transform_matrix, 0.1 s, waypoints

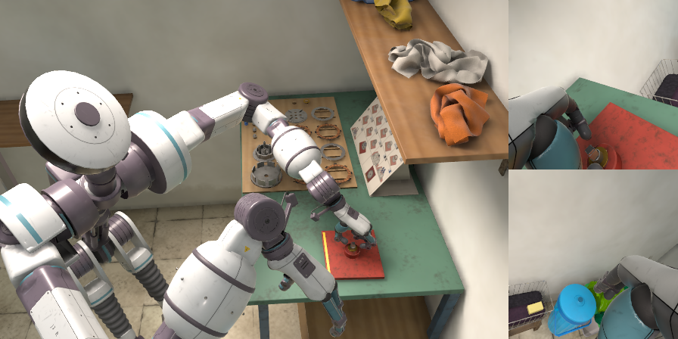R 687 100 458, 0 1 -100, 100 0 0, 119, tips 21 -14 152, 30 130 154, 6 130 155. L 545 570 56, 7 1 -100, -94 -33 -6, 23, tips 24 -28 134, 25 -88 136, 9 -54 92. Base. Camera 959 -336 1351, -50 52 -69, 75 66 -4
right matrix: -0.002 1.000 0.000 0.687 1.000 0.002 0.005 0.100 0.005 0.000 -1.000 0.458; gripper: 0.119; thumb: 0.021 -0.014 0.152; index: 0.030 0.130 0.154; middle: 0.006 0.130 0.155
left matrix: 0.327 -0.943 0.066 0.545 -0.945 -0.327 0.006 0.570 0.016 -0.065 -0.998 0.056; gripper: 0.023; thumb: 0.024 -0.028 0.134; index: 0.025 -0.088 0.136; middle: 0.009 -0.054 0.092
base: 0.000 0.000 0.000

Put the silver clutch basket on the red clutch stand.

right matrix: 0.000 1.000 0.000 0.686 1.000 0.000 0.001 0.100 0.001 0.000 -1.000 0.459
left matrix: 0.326 -0.944 0.051 0.545 -0.945 -0.326 0.000 0.572 0.016 -0.048 -0.999 0.078; thumb: 0.025 -0.028 0.134; middle: 0.009 -0.055 0.093
